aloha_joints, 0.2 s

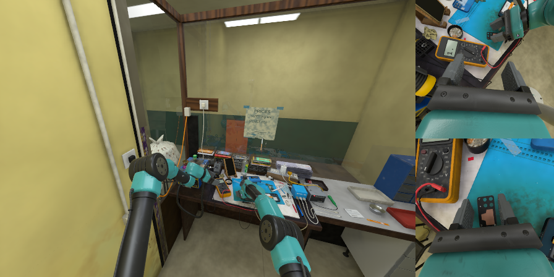R joints -20 87 31 16 26 133, 892 159 30, 50 57 -65, 76 -66 1, 49. L joints 20 47 88 -115 -37 -126, 797 329 165, 55 -61 -57, -75 -67 -1, 76. Camera 54 39 780, 84 39 -37, 42 -91 0
[0.348, 0.818, 1.537, -2.012, -0.641, -2.204, 0.81, -0.351, 1.527, 0.548, 0.281, 0.461, 2.319, 0.53]

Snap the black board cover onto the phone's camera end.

[0.348, 0.818, 1.537, -2.012, -0.642, -2.204, 0.81, -0.349, 1.533, 0.541, 0.283, 0.462, 2.316, 0.53]
